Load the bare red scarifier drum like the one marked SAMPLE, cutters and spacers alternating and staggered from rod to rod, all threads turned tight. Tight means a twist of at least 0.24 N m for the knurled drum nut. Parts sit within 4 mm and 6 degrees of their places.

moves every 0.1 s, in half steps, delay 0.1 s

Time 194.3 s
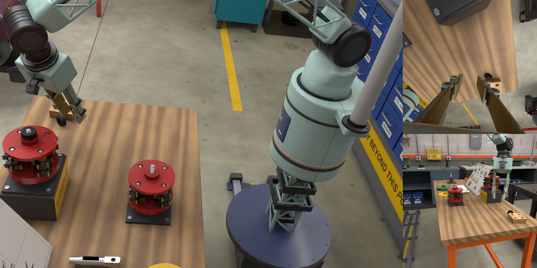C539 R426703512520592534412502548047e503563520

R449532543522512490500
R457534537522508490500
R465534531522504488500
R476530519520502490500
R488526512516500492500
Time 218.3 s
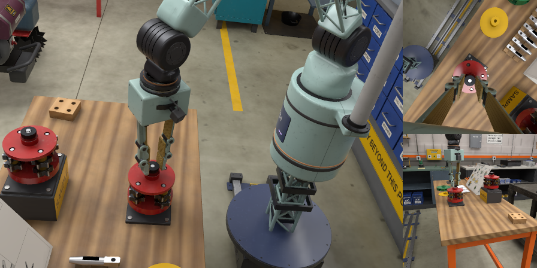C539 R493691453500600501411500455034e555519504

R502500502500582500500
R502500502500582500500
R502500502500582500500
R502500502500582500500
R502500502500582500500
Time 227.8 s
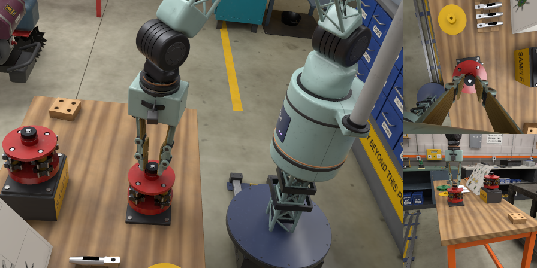C539 R493691453500600500405500530034e554520504

R502500502500582498500
R502500502500582498500
R502500502500582498500
R502500502500582498500
R502500502500582500500
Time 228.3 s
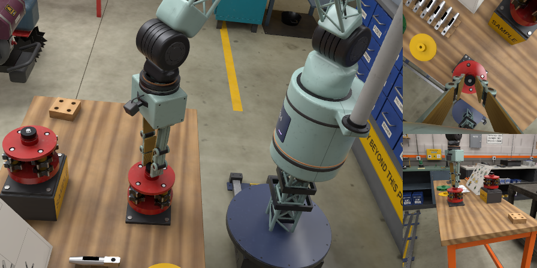C539 R493691453500600500452500588034e554520505

R502500502500582500500
R502500502500582498500
R502500502500582498500
R502500500500582498500
R502500500500582500500
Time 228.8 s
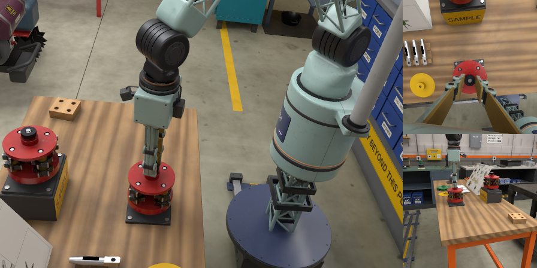C539 R493691453500600500527500596034e554520505

R502500500500582500500
R502500500500582500500
R502500500500582500500
R502500500498582500500
R502500500498582500500
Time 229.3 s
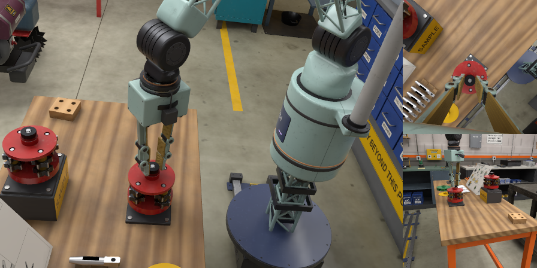C539 R493691453500600500587500550034e554520504

R502500500500582500500
R502500500500582500500
R502500500500580500500
R502500500498580500500
R502500500498572500500
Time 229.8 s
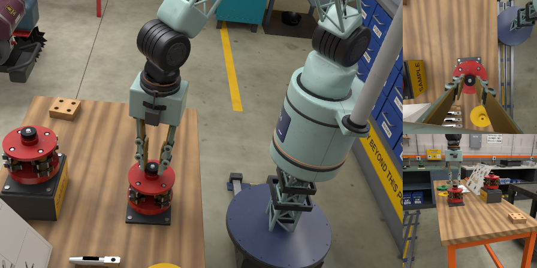C539 R493691453500600500597500476034e554520504

R502500500500554500500
R502500500500534500512
hold
hold
hold
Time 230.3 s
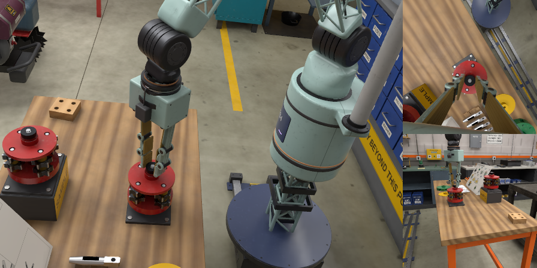C539 R493691453499600500578500437039e555519505

hold
hold
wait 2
R498500500500468500500
R498500500500434500500
R500500500500420500500
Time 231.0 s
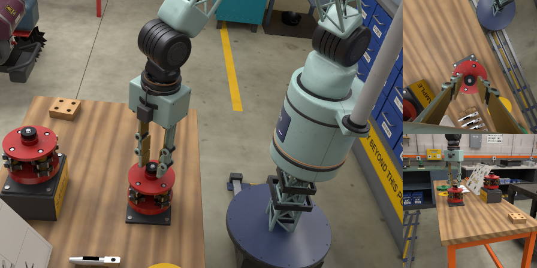C539 R493691453499600500587500451046e555519505

R502500500500418500500
R500500500500420500500
R500500500500420500500
R500500500500420500500
R500500500500420500500
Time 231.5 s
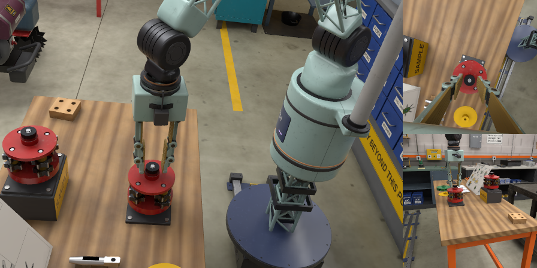C539 R493691453500600499597500526046e554519505

R500500500500420500500
R500500500500420500500
R500500500500422500500
R500500500500422500500
R500500500500420500500
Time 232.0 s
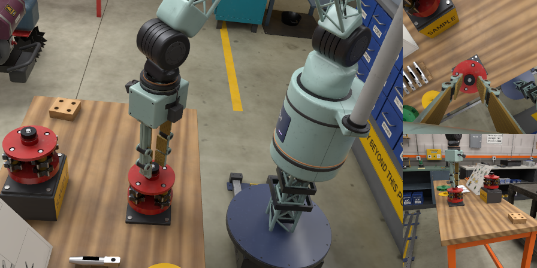C539 R493691453500600499552500585046e554519505

R500500500500420500500
R498500500500420500500
R500500500500420502500
R500500500500420502500
R500500500500420500500
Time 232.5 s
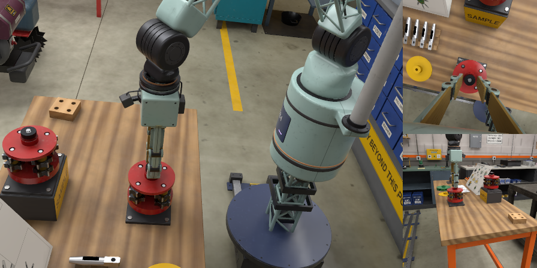C539 R493691453500600499479501598046e554520505

R500500500500422500500
R500500500500422500500
R500500500500420500500
R500502500500420500500
R500500500500420500500
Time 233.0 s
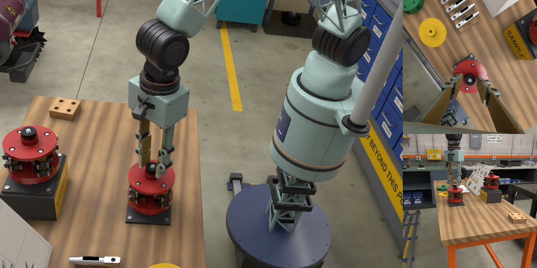C539 R493692453501600500417501556046e554520505

R500498500500420500500
R500500500500422500500
R500500500500422500500
R500500500500420500500
R500500500500420500500
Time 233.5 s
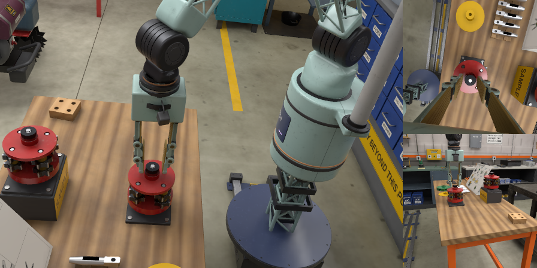C539 R493691453501600500401501484046e554520504

R500500500500420502500
R500500500500420502500
R500500500500422500500
R500500500500422500500
R500500500500420500500
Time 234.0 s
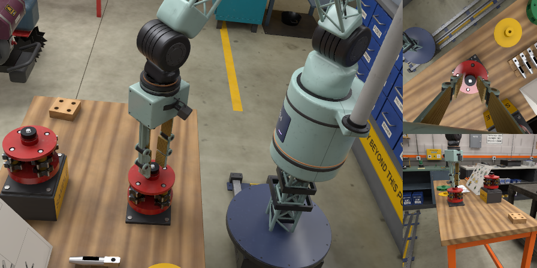C539 R493691453500600500440500420046e554520504

R500500500500422500500
R500500500500440500500
R500500500500462500500
R500500500500482500500
hold
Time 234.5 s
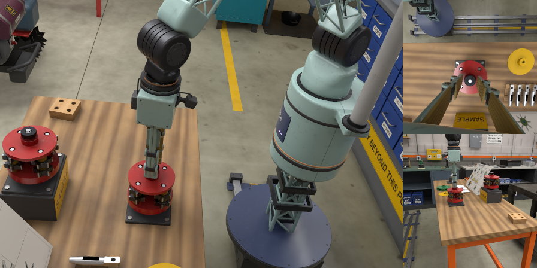C539 R493691453500600500491500400046e554520504

hold
R500500500500500500460
R500500500500500500460
R500500500500500500460
R500500500500500500464
hold
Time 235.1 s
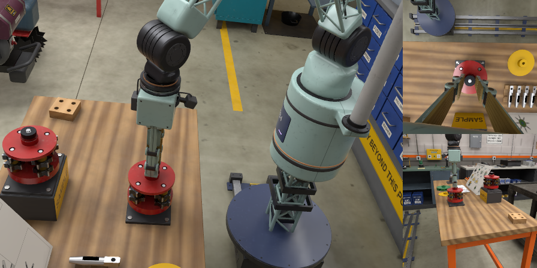C539 R493692453500600500492500400035e554520504

hold
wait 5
R500500502500534500500
R500500502500570500500
R500500502500582500500
R500500502500582500500
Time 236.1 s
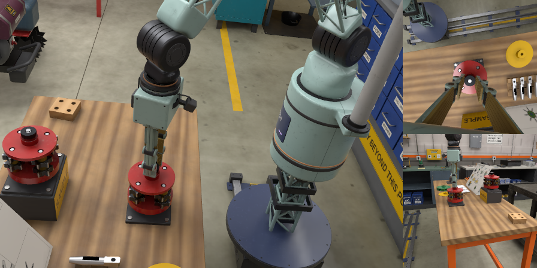C539 R493692453500600500467500406034e554520504

R500500502500582500500
R500500502500582500500
R500500502500582500500
R500500502500582500500
R502500502500582500500
